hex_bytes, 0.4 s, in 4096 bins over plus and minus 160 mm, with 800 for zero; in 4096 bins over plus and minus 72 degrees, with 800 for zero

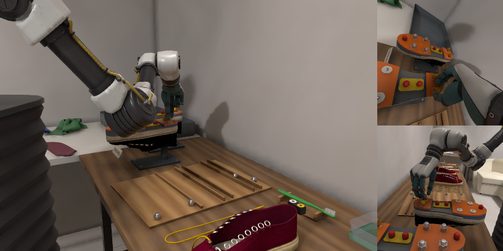R -74 235 1130, 0 100 0, 3 -1 100, 21, tips 15 29 124, 24 65 125, 7 65 126, -10 40 66, -21 39 59. Base. Camera 418, 0 24 97, 100 1 0

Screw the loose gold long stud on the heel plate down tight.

80380186E800800800C74800800800800800800800800800800800800800800800800800800
